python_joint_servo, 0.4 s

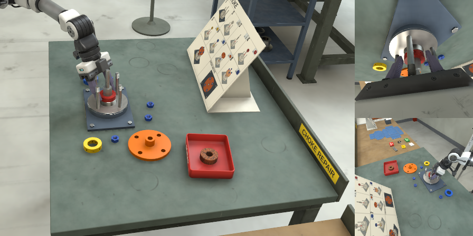R joints -58 87 93 128 100 65 -14, 669 -118 64, 23 -36 -91, 84 54 0, 59. Torso joints 662. Base. Camera 323 -1219 896, 39 68 -62, 90 -43 10
arm.servo_j([-1.017, 1.513, 1.621, 2.231, 1.750, 1.139, -0.242])
arm.gripper.move(0.059)
torso.move(0.662)
base.move(0.000, 0.000, 0.000)

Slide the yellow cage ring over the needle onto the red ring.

arm.servo_j([-1.017, 1.535, 1.582, 2.235, 1.710, 1.156, -0.242])
